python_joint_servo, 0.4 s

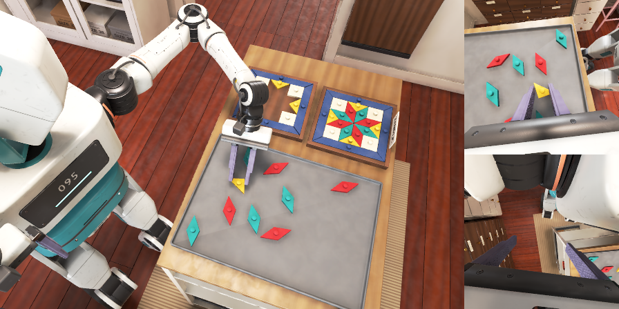R joints 123 51 -70 135 -41 104 -85, 213 -181 226, 0 0 -100, 0 100 0, 128. L joints 85 93 -87 120 -69 67 -49, 373 315 44, 17 -47 -87, -94 -34 0, 36. Torso joints 312. Base. Camera 599 -67 936, -28 42 -86, 83 56 1
right.servo_j([2.147, 0.882, -1.215, 2.354, -0.719, 1.815, -1.488])
right.gripper.move(0.128)
left.servo_j([1.477, 1.632, -1.511, 2.093, -1.199, 1.169, -0.849])
left.gripper.move(0.036)
torso.move(0.312)
base.move(0.000, 0.000, 0.000)

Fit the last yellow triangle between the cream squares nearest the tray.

left.servo_j([1.453, 1.628, -1.529, 2.092, -1.214, 1.133, -0.862])
